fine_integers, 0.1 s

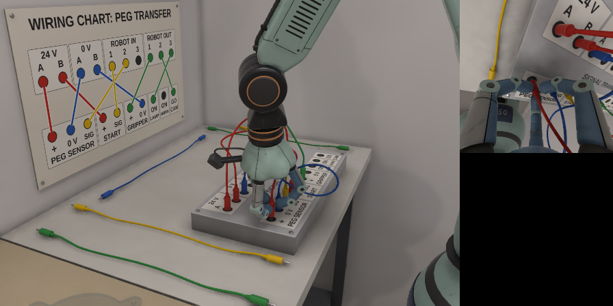R 311 -65 62, -3 -22 -98, -17 -96 22, 13, tips 0 -14 132, 12 7 131, -13 7 131. Base. Camera 139 612 436, 33 -87 -36, -94 -35 -1
31060,-6453,6162,29082,-2489,-164,1273,0,-1447,13211,1246,690,13134,-1267,680,13148,0,0,0

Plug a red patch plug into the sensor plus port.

31050,-6470,6167,29073,-2486,-177,923,0,-1452,13292,1131,686,13243,-1110,676,13257,1,-4,0
